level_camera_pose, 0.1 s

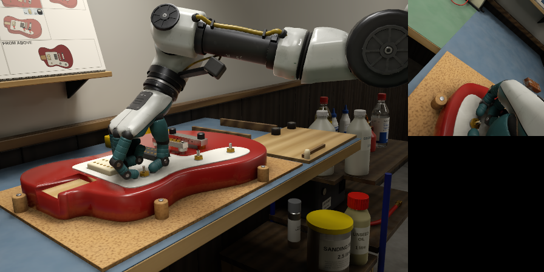R -105 207 585, 0 100 0, -72 0 -69, 10, tips 18 29 107, 17 65 108, 7 44 74, -10 40 65, -22 41 58. Base. Camera 258, -1 24 97, 100 4 0
R474552396500600500428500431010t500500500i500500500m500500500r500500500l500500500 B500500500

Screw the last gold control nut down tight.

R474552396500600500436500423010l500499501
